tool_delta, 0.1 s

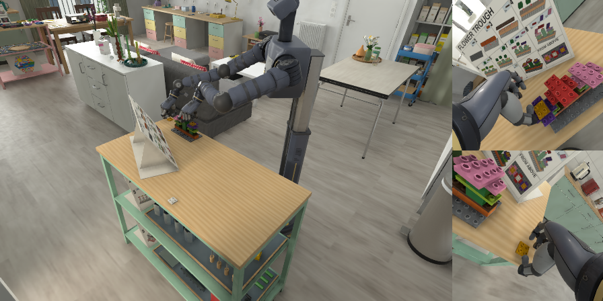R -353 876 1623, -2 100 3, -68 1 -73, 25, tips 16 19 106, 16 75 108, 6 44 75, -10 40 66, -21 39 60. L -195 773 1387, 0 100 0, 82 0 57, 24, tips 16 -19 106, 16 -74 108, 6 -43 74, -10 -40 66, -21 -39 60. Base. Camera 893, 1 57 82, 100 -3 0

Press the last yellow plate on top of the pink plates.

R498499510499487500499t500500500i500500500m500500500r499500500l500500500 L500500500500500500501t499501501i500500500m500500500r500500500l500500499 B500500500
